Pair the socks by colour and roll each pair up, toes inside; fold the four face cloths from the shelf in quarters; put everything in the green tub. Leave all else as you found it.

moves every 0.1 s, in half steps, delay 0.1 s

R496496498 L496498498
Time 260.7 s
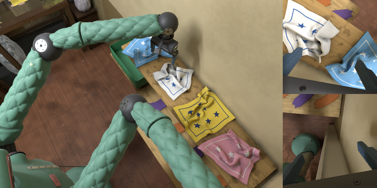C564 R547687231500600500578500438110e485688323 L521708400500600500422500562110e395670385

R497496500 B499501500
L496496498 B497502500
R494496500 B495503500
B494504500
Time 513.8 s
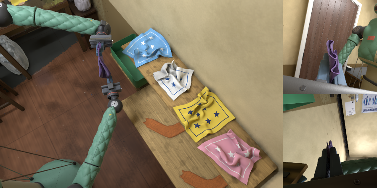C564 R443770416476492597403500476004e413771243 L443702401503474404400500497004e320678443

R499498496
hold
hold
hold
hold
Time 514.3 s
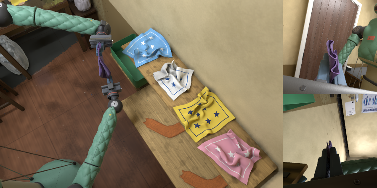C564 R443770416476492597403500476004e413771243 L443702401503474404400500497004e320678443

hold
hold
hold
R500496497 L495498497
L489502499501498502500
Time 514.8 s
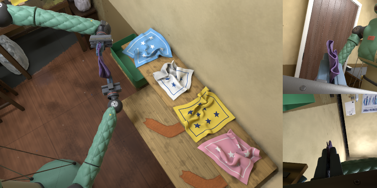C564 R443770416476492597403500476004e413771243 L443702401503474404400500497004e320678443

R500496497498502501500 L479506503501494502500
R499498496498502504500 L469510503503492500500
R499498496500504506500 L460516506503490500500
R497498497501504504500 L457518508501490502500
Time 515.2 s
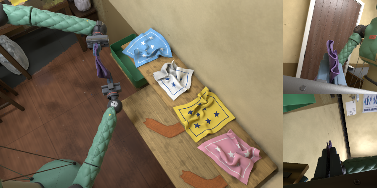C564 R443770416478492597402498478004e413772242 L437705402508475403400499492004e312678444

R499498496501504507500 L454522511503488503500
R500498494501506507500 L454522511504488502500
R502500493499508508500 L452526512503486503500
R500500494501508510500 L454528511503486503500e454502502
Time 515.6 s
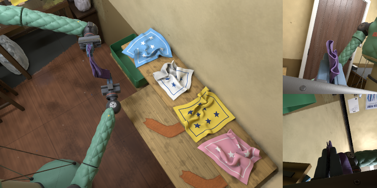C564 R443771416483491598402493482004e410773242 L428710406518477404402498482004e298679446

R500502494501508510500 L458526510503486503500
R500502494501508510500 L461528510504486502500
R503502495499508511500 L463530509504488502500
R502502493500508513500 L465534509504486505500
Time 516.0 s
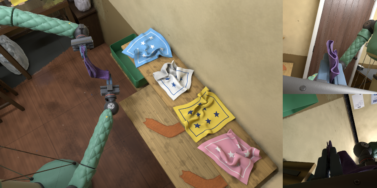C564 R443772415489490599402485487004e407775241 L419717408528480406404497472004e287679446

R501502492500508513500 L467536510504486505500
R501504492500510513500 L465542512504484505500
R501502492500510513500 L465546512505484506500e470504496
R501504492500510513500 L467546510505484506500e473502497
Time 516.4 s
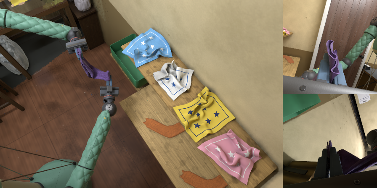C564 R443773414495489599403477493004e404776240 L413725411537483409407495463004e280679445

R501506492500510513500 L469548511505484506500e475506495
R501506492500508513500 L472550508505484506500e478508496
R502504490499508514500 L475550508505482506500
R504506489499510514500 L480548507507482508500
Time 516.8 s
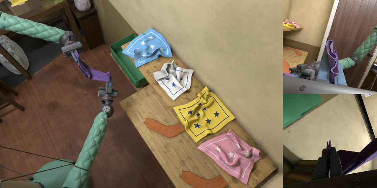C564 R444775413503489599406467500004e400778238 L406737414550488414414492450004e270679444

R501506489499510511500 L485544505507484508500
R499506490499508511500 L493540504504486507500
R501506489500508513500 L498540501504488507500
R502506490500508513500 L507538502504488507500
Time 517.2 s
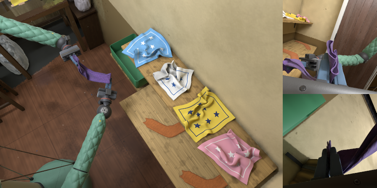C564 R444777411510490599409460505004e398779237 L404746415559493419419489442004e266680443

R499506490499508511500 L510540505504486510500
R501506489499508508500 L511540506504486510500
R499506490499506508500 L514538507504486510500e518512500
R499504493501506510500 L517538507504486510500e521514500
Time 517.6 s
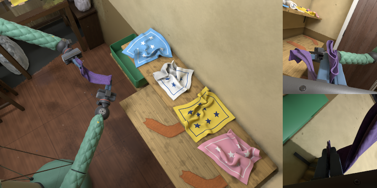C564 R444779410516492598413453511004e395780235 L407756417567500426426485434004e267683443

R501502492499506508500 L516536510503486513500e521514500
R501502492500504506500 L514536507502488511500e521516500
R501500492500504506500 L514528507502490509500
L512524505502490509500
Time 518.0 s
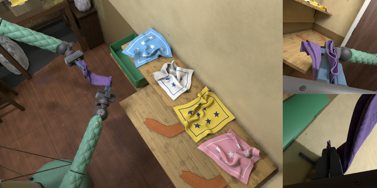C564 R444781409520493598416448514004e394780234 L410764419573506432434481428004e269685443

R499498496500502503500 L510514505
L504508502500496503500
L502502499501498502500
R500498497501500502500
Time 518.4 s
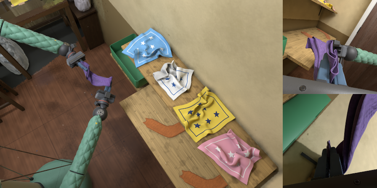C564 R444781409521493598416447514004e394780234 L412767420575509434437479425004e270686443

hold
hold
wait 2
L502496499
L500496500
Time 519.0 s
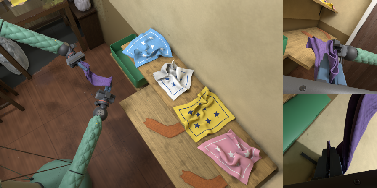C564 R444781409521493598417447514004e393781234 L412767421575509434437479425004e270686443

hold
hold
hold
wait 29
R499496496501500507500
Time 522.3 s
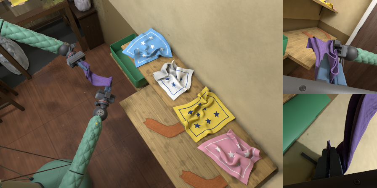C564 R444781409521493598417447514004e393781234 L412767421575509434437479425004e270686443

R499494496503498516500
R500494497507498526500
R502494499510498539500
R500494497513500552500
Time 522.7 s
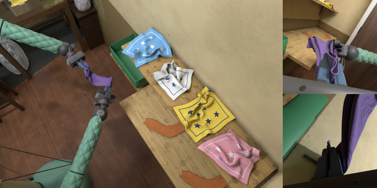C564 R444781408521493598425435511004e394780234 L412767421575509434437479425004e270686443

R502494496517500562500
R502496496519498571500
R502496496520496575500
R500496494521496580500
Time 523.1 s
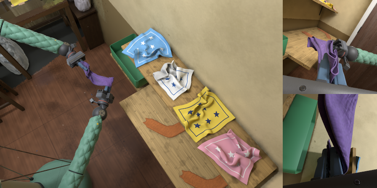C564 R444780408523492597457410502004e392781234 L412767421575509434437479425004e270686443

R499498496520496581500
R500498497521496582500
R500496497521496580500
R499498496521496577500
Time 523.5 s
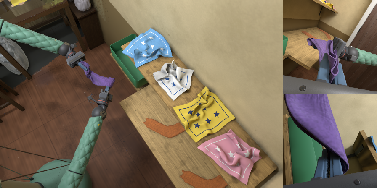C564 R445781408526491596521403486004e391781234 L412767421575509434437479425004e270686443

R499496496522496571500
R500496497521496567500
R500494497521496567500
R500496497522496571500
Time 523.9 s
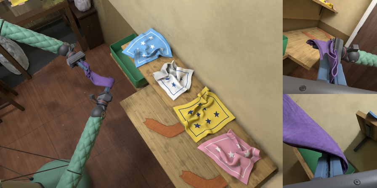C564 R445781408527490596566430474004e389782235 L412767421575509434437479425004e270686443

R500496497522494574500
R500496497523494578500
R502496496524494577500
R500496497523496575500
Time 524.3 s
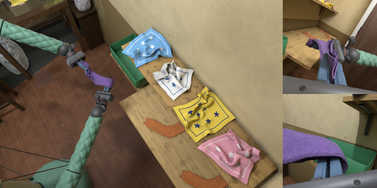C564 R444780408529491595593479470004e389782235 L412767421575509434437479425004e270686443

R502496496523496573500
R502496496522496568500
R503500495521496564500
R502500496517496554500
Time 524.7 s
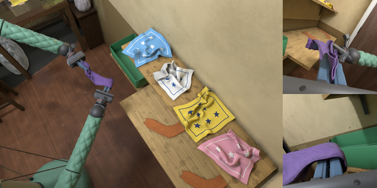C564 R444780408531491595591532474004e388782236 L412767421575509434437479425004e270686443

R502500496514496544500
R503498495509498532500
R503498495507500520500
hold
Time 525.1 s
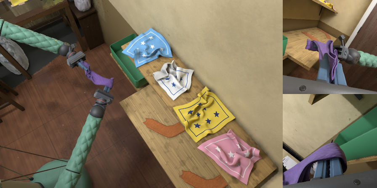C564 R445781408531491595579558480004e388782236 L412767421575509434437479425004e270686443

hold
R503498495500500500500
hold
L497498500
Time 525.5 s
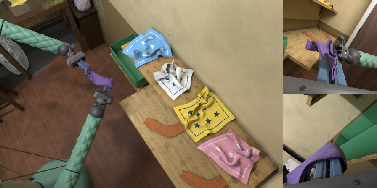C564 R444781409531491595576562481004e388782236 L412767421575509434437479425004e270686443

L502502499
L507508499
L516516500
L523522499
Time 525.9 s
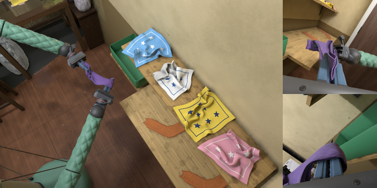C564 R445781408531491595576562481004e388782236 L413768421575509434437479425004e271687443

L527524498
L527524498
L523520496
L513512497500500500510
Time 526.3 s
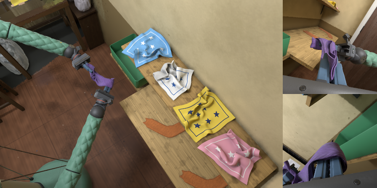C564 R445781408531491595577561481004e388782236 L419774421575509434437479425004e278691442

L506504495500500500509
hold
hold
L499496498500500500513
